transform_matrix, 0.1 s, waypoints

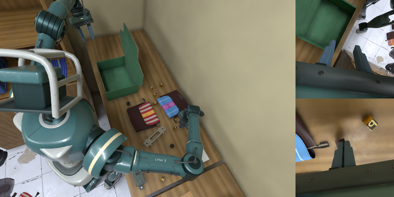R 478 -400 43, 0 0 -100, -42 -91 0, 1. L 455 303 356, -13 -41 -90, -95 30 0, 41. Base. Camera -8 -375 965, 47 25 -85, 57 -81 8
right matrix: 0.905 -0.424 0.001 0.478 -0.424 -0.905 -0.004 -0.400 0.002 0.003 -1.000 0.043; gripper: 0.001
left matrix: -0.271 -0.954 -0.128 0.455 -0.861 0.300 -0.412 0.303 0.431 -0.001 -0.902 0.356; gripper: 0.041
base: 0.000 0.000 0.000

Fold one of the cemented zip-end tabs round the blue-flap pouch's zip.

right matrix: 0.905 -0.426 0.001 0.480 -0.426 -0.905 -0.003 -0.390 0.003 0.002 -1.000 0.027; gripper: 0.000
left matrix: -0.264 -0.956 -0.124 0.454 -0.864 0.292 -0.410 0.304 0.428 -0.001 -0.904 0.356
